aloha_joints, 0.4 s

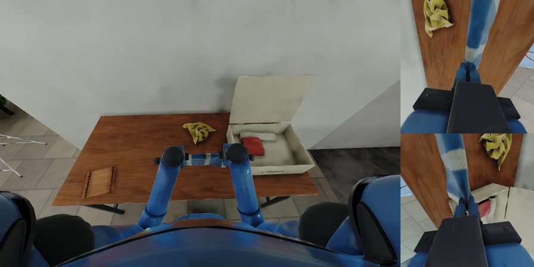R joints -16 -6 139 -7 -108 -78, 423 -144 244, 43 0 -90, 90 0 43, 11. L joints -28 -3 135 -13 -109 -68, 423 84 242, 44 0 -90, -90 0 -44, 12. Torso joints 756. Base. Camera 104 -2 873, 60 -3 -80, -4 -100 0
[-0.494, -0.048, 2.363, -0.220, -1.901, -1.194, 0.13, -0.281, -0.102, 2.428, -0.127, -1.892, -1.353, 0.11, 0.756, 0.000, 0.000, 0.000]

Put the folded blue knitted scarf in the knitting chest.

[-0.495, -0.048, 2.362, -0.222, -1.901, -1.194, 0.07, -0.281, -0.106, 2.430, -0.129, -1.886, -1.357, 0.06, 0.756, -0.021, -0.092, -0.002]
